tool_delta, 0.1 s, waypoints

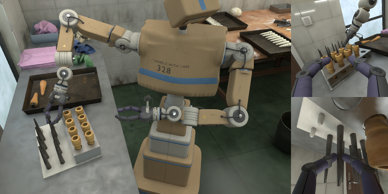R -447 754 737, -28 74 -62, 90 -2 -43, 8, tips 0 -12 146, 0 12 146. L -112 668 705, -100 3 6, 7 23 97, 38, tips 0 27 146, 0 -27 146. Base. Camera 863, 0 63 77, 100 0 0

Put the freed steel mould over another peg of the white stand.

R499499497500500499499t500499500i500501500 L504505502502497538499t500500500i500500500 B500500500
